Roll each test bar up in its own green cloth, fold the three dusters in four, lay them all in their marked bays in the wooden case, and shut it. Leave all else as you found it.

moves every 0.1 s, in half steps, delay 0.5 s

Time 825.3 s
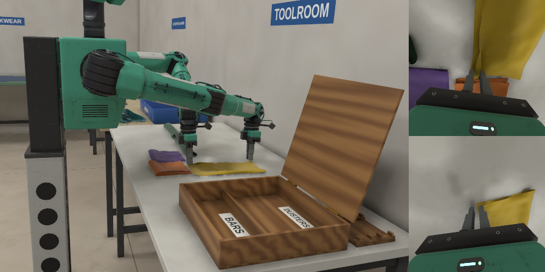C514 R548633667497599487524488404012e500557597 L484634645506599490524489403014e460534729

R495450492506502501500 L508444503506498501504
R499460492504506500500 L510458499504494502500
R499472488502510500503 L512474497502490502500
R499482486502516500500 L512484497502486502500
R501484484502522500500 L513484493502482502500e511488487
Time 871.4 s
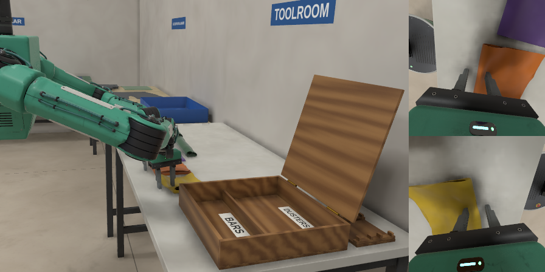C514 R464636582505600503412506454040e457566489 L446636627505600502595495532039e376575691

hold
R498502498 L498500498
L498502498
R498504498
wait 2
R500502500498500502496 L500502500500500502496
R502502500498500502491 L502500502500500502491
R504502502498500502500 L504500502498500504500
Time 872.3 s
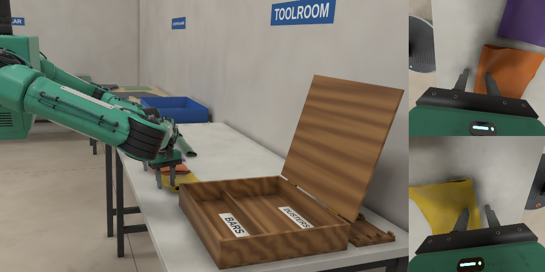C514 R464636582505600503412506454039e457566489 L446637627505600502595494532040e376575691

R504502502498500502495 L504500502498500504495
R504502502 L506500501
R504502502500500502496 L506500499500500502496
R506502501 L506500501
R506502501500500502495 L504500502500500500496
R504502502 L504500502
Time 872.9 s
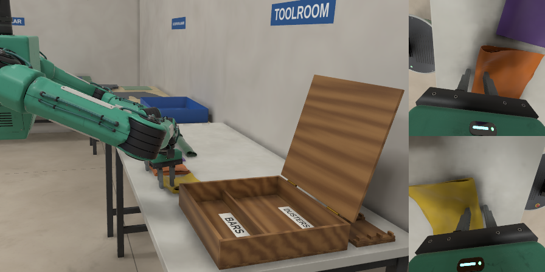C514 R464636583504600502412505453030e457566490 L446637628504600501595496532030e377575691

R504502502498500500495 L504500500500500500495
R502502502 L504500500
R502502502
L502500500
hold
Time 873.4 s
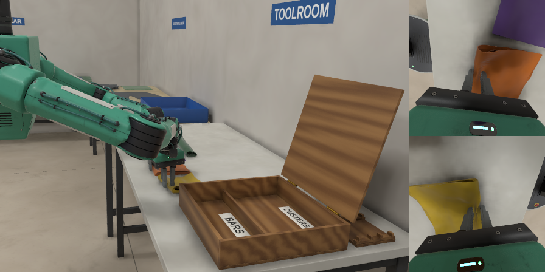C514 R466636583503600502412503453017e457566490 L448636628503600501595497532018e378575690

hold
hold
R500502500502502500497 L500500500500500500497
R502502500502502500494 L502500500500500500494
R504502500500500500500 L504500502
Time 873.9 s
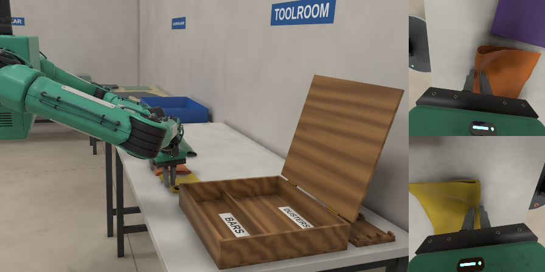C514 R467636584503600501412503453013e457566492 L449636628503600501595497532013e378575690

R504502502500500500497 L504500502500502500497
R504500502 L504500502
R504500502 L504500502
L504500500
R502500500 L502498500
hold
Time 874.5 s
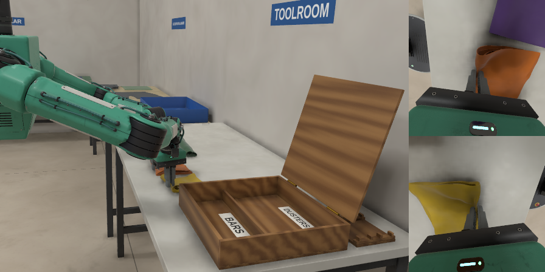C514 R467636584503600502411503454006e457566492 L450636629503600501595497532006e378575690

R500500500
L500500498
hold
R498498500 L500498498
R500490500498500502500 L500488500500500502500
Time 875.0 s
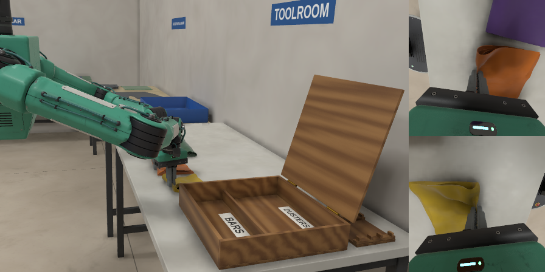C514 R469636585503600502411503454003e457566492 L451636629503600501595497532003e379574689

R502480500 L500476500
R504470502498500502500e507480507 L502468500498500504500
R502466502498500502500 L504466502
R504464504 L506464501
R508464503 L508462503
R512464505 L512462503
R515464507 L516464505
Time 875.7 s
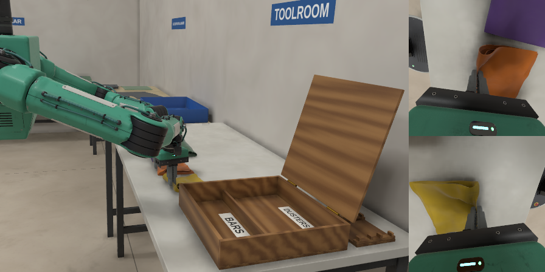C514 R469634585502600501411502454003e458565493 L451634629502600501595498532003e380573689

R517462509 L518464504
R519462510 L521464506
R521464510 L523462506
R523464512 L525462508
R525464514 L529464509
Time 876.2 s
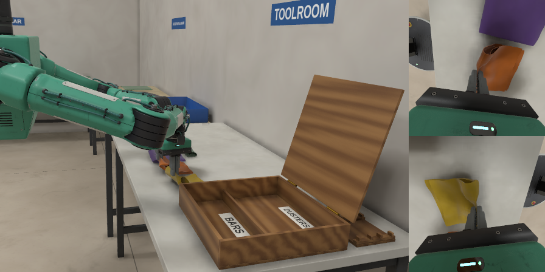C514 R471625586501600500411500454003e459559494 L454625630500600500595500532003e382570690

R527464514 L531464509e523476492
R529462513 L529464509
R527462514e504474526 L529460507
R523458512 L527458508
R523456512 L525456508
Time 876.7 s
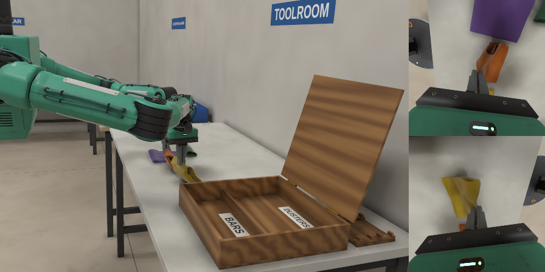C514 R477616589500600500411500454003e461555497 L460616632500600500595500532003e386565689

R523454510 L523454508
R521454510 L523454506
R517460509 L518462504
R513468507 L512468503
R504482502 L506482501
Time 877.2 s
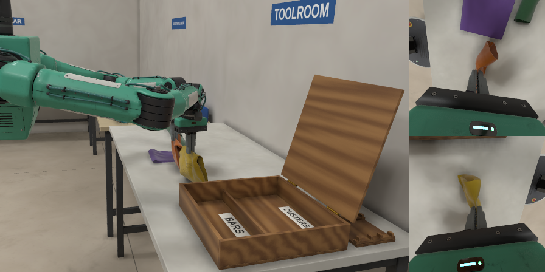C514 R485606593500600500411500454003e462549503 L469606635500600500595500532003e391559687

hold
R498498498 L498498498
hold
hold
hold
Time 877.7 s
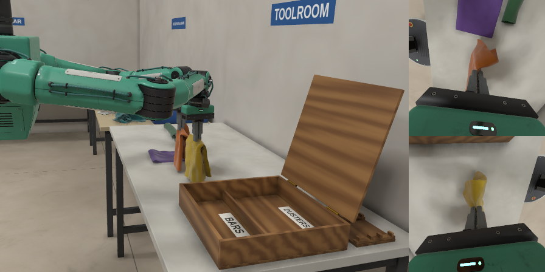C514 R491595596501600500411500454003e462543507 L474596637500600500595500532003e395554685

hold
hold
hold
hold
hold
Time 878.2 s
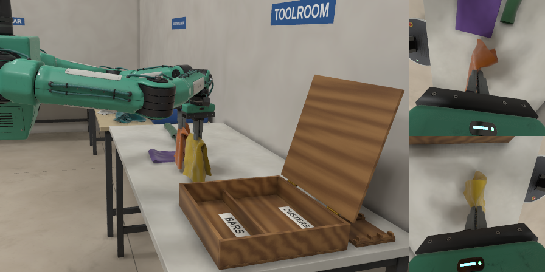C514 R491595596501600500411500454003e462543507 L475595637500600500595500532003e395553685

hold
hold
hold
hold
hold
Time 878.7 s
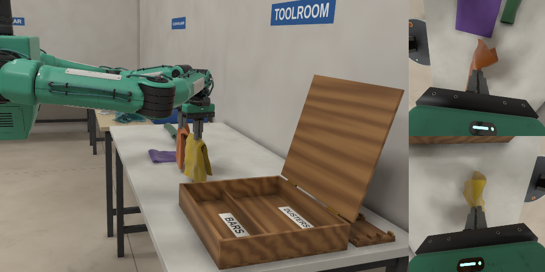C514 R491595596501600500411500454003e462543507 L475595637500600500595500532003e395553685

hold
hold
hold
hold
hold
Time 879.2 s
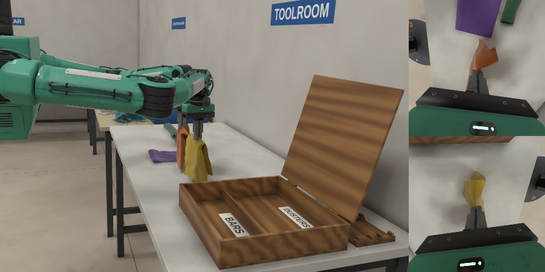C514 R491595596501600500411500454003e462543507 L475595637500600500595500532003e395553685

hold
hold
hold
hold
hold
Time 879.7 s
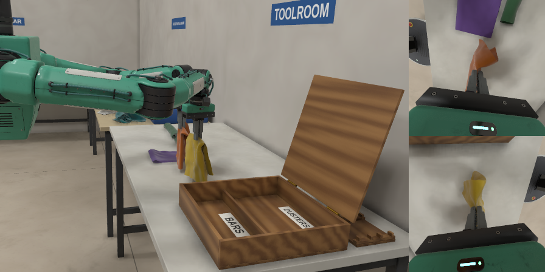C514 R491595596501600500411500454003e462543507 L475595637500600500595500532003e395553685

hold
hold
R495482492500502500500 L494482497
R491466487500506500500 L490466497
R488452483502508500500 L486452495
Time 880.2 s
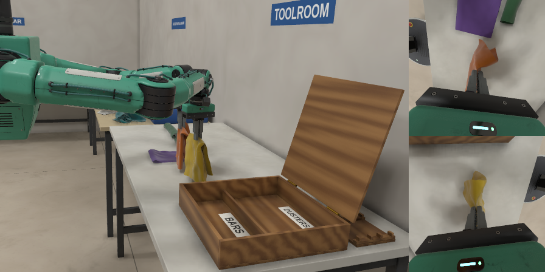C514 R491595596501600500411500454003e462543507 L475595637500600500595500532003e395553685

R486446481502510500500 L484446495e504470504
R486442479500512502500 L486440495e503452508
R486440479500512502500 L484440495e503446508
R488440479500510500500 L484442495e503448506
R488446481500510500500 L486448495500502502500e499450506
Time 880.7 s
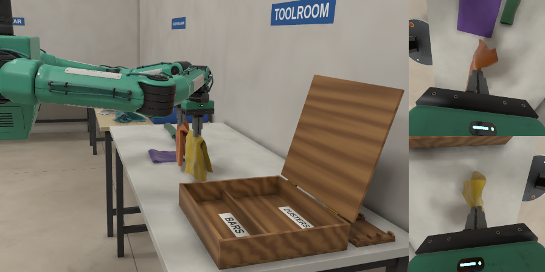C514 R490591595501600500410501456003e463542506 L474591637500600500595500532003e395552685

R489456485498508500500 L488456495e500466502
R491466489500506500500 L490466497500500500500e504480498
R495482492 L494482499
hold
L498498498
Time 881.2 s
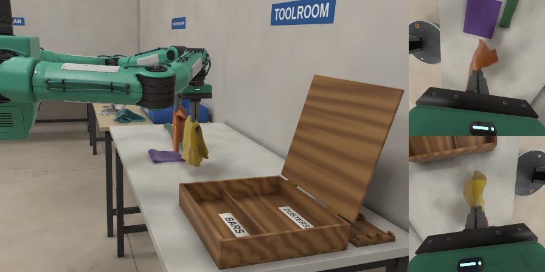C514 R487575590500600500406501465003e463535501 L470576636500600500595500532003e395540688

hold
R496498500
B502495500
B507485500
B512473500
